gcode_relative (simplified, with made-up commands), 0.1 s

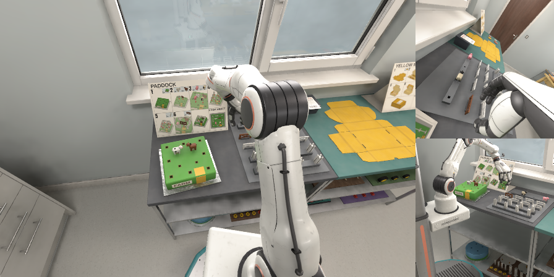R 680 91 145, 0 2 -100, 6 -100 -2, 52, tips 21 30 177, 34 103 178, 9 103 178, -14 57 94, -30 56 85. Base. Camera 19 168 783, 64 9 -76, 14 -99 0

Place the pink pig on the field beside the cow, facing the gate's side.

G91 G1 X6.3 Y-9.6 Z-1.4 A-0.2 B0.0 C4.0 S51.8
